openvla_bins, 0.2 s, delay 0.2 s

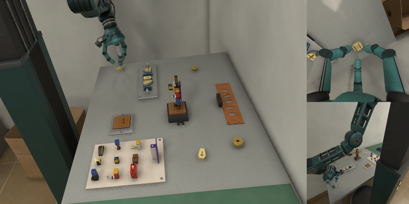R -160 -191 1283, 12 80 58, -42 -49 77, 36, tips 0 -26 153, 22 13 152, -23 13 152. Base. Camera 622, -12 -80 -58

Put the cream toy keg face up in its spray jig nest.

129 131 130 128 128 128 62 128 128 128 128 128 128 128 128 128 128 128 128
